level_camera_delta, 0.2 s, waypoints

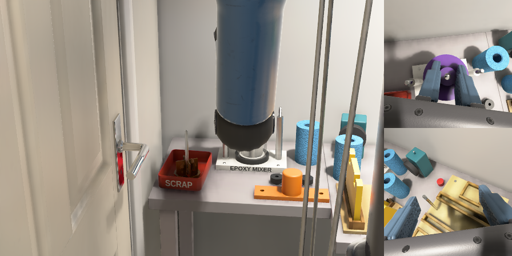R 590 471 1289, -41 63 66, 86 1 52, 94. L 135 506 1392, 25 81 53, 90 0 -43, 26. Base. Camera 666, -1 38 92, 100 1 0

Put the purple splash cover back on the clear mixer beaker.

R500500500 L500512500500500500494 B500500500
